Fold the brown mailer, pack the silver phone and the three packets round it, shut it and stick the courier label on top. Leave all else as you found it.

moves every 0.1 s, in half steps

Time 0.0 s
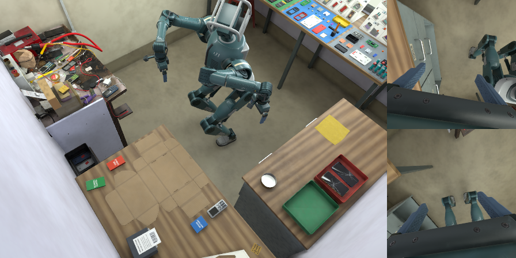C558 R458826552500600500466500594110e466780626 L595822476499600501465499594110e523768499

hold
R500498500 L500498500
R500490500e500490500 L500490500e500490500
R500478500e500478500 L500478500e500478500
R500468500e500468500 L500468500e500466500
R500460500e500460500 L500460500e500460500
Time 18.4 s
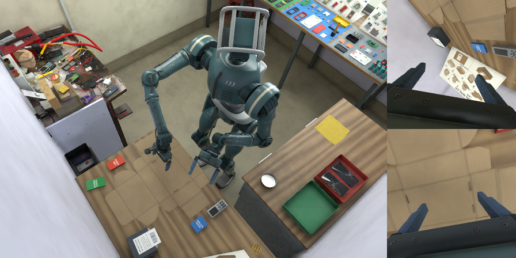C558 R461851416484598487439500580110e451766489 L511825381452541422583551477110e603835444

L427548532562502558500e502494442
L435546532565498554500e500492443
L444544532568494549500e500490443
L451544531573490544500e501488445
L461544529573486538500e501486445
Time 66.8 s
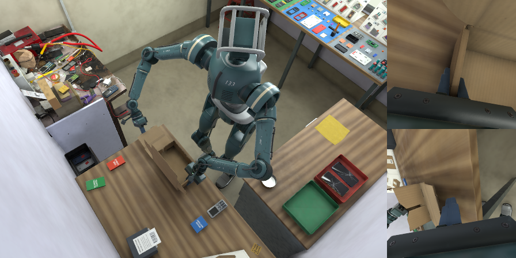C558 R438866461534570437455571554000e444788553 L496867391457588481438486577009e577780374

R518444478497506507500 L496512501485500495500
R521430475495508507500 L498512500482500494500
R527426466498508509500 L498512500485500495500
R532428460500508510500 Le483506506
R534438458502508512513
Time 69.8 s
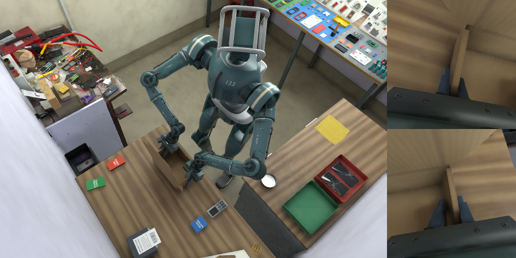C558 R460865434454584472436490576027e447784504 L496867392464589472437499578009e571780375

R487508515511502506490
R488508513514502507490 L500512498497498505500
R490510508511502506490
R491510508511502506490
R495510503511502504492
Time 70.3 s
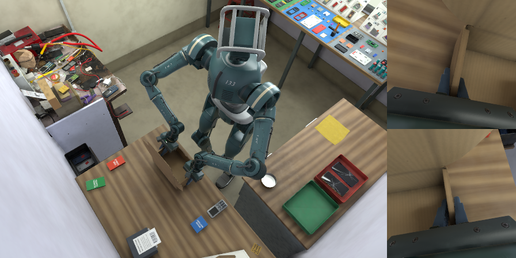C558 R459864435454584473436489576014e447783505 L496867392464589472437499578009e571780375

R497510503509502504493
R497510503509502504493
R497510503509502504493
hold
hold
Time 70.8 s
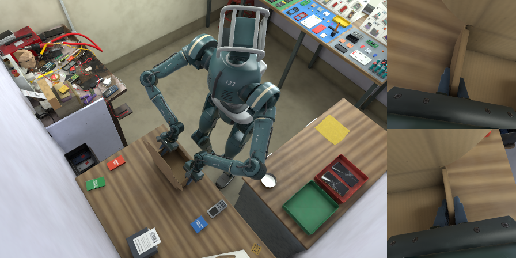C558 R459864435454584472436490576013e446784505 L496867392464589472437500578009e571780375

R497520503506502501506
R497532503502502498500
R497550503502502500500
R497558503
R497550505
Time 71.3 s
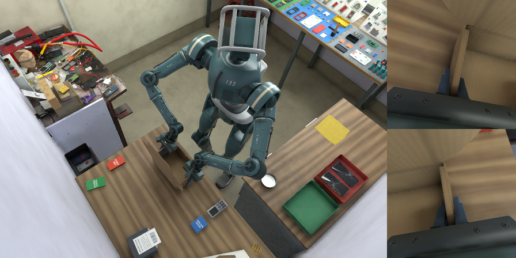C558 R459868435456585470436494577012e447786507 L496867392464589472437499578009e570780375

R497544505
hold
R495540503503500505510
R495540503503500505507
hold
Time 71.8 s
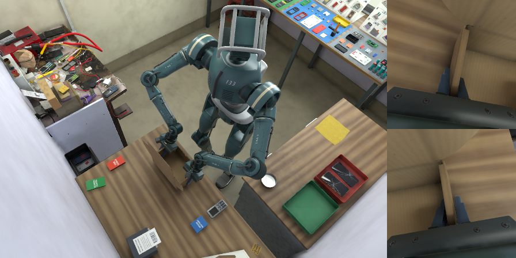C558 R459868435458587473436493576019e447786506 L496867392464589472437499578009e570780375

hold
R494536501497502507500
R495536497490502502500
R497536495483502497500
R495534497486502501500
